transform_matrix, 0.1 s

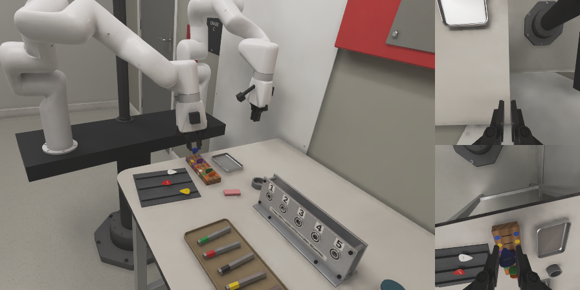R 480 27 80, 22 5 -97, 29 95 12, 25. L 479 330 140, 0 0 -100, -99 13 0, 10. Camera 1190 -485 537, -66 59 -46, 61 78 11
right matrix: -0.932 0.285 0.225 0.480 0.304 0.951 0.054 0.027 -0.198 0.119 -0.973 0.080; gripper: 0.025
left matrix: -0.133 -0.991 0.000 0.479 -0.991 0.133 0.000 0.330 0.000 0.000 -1.000 0.140; gripper: 0.010

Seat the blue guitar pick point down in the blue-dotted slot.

right matrix: -0.933 0.185 0.310 0.470 0.189 0.982 -0.017 0.036 -0.308 0.042 -0.951 0.075; gripper: 0.017
